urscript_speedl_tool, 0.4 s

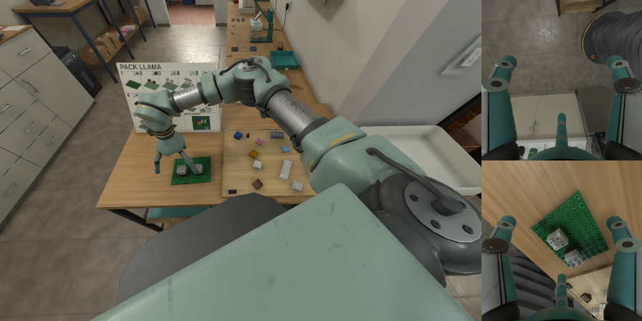R -238 525 343, -1 100 -6, 87 4 49, 142, tips 0 -83 146, 71 41 147, -71 41 146. L -518 272 -35, 0 100 0, 89 0 45, 142, tips 0 82 147, 71 -41 147, -71 -41 147. Base. Head -27 56. Camera 1438, 0 83 56, 100 0 0

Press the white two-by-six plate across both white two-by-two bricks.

speedl(in_tool([-0.011, 0.014, -0.045, 0.00, 0.00, 0.12]), a=5) # right
rq_move(39) # right
set_thumb([0.000, 0.041, 0.000]) # right
set_index([-0.034, -0.019, 0.001]) # right
set_middle([0.033, -0.019, 0.002]) # right
speedl(in_tool([0.000, 0.000, 0.000, 0.00, 0.00, 0.00]), a=5) # left
rq_move(0) # left
set_thumb([0.000, 0.000, 0.000]) # left
set_index([0.000, 0.000, 0.000]) # left
set_middle([0.000, 0.000, 0.000]) # left
set_base([0.000, 0.000, 0.000])
set_head([0.00, 0.00])
